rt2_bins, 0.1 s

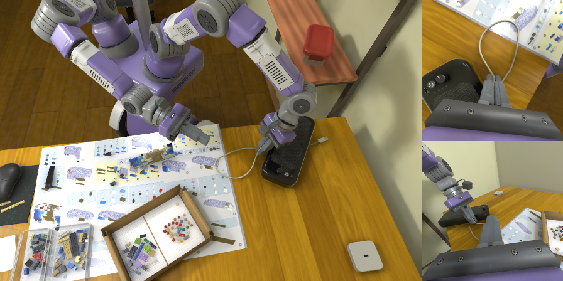R 262 478 139, -10 97 -20, 99 10 0, 0. L 141 613 41, 30 -18 -94, -50 -86 1, 5. Camera 582 709 782, -43 -29 -85, -56 83 1

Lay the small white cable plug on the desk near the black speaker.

0 128 128 128 128 128 128 255 130 135 128 128 128 128 241
